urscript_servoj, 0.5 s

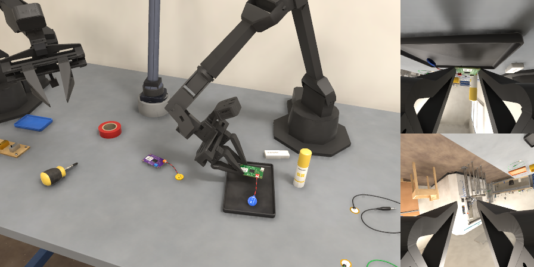R joints 58 1 111 -84 20 97, 391 -66 1091, 75 55 -37, -57 82 7, 30. L joints 60 25 109 -30 91 154, 286 285 891, 13 78 -61, -99 15 -1, 34. Camera 906 278 1392, -82 -12 -56, -15 99 1
servoj([1.0189, 0.0123, 1.9324, -1.4728, 0.3539, 1.6948]) # right
rq_move(140) # right
servoj([1.0459, 0.4421, 1.8978, -0.5298, 1.5877, 2.6836]) # left
rq_move(124) # left

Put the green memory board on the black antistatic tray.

servoj([1.0503, 0.4458, 1.9070, -0.5264, 1.5805, 2.6902]) # left
rq_move(163) # left
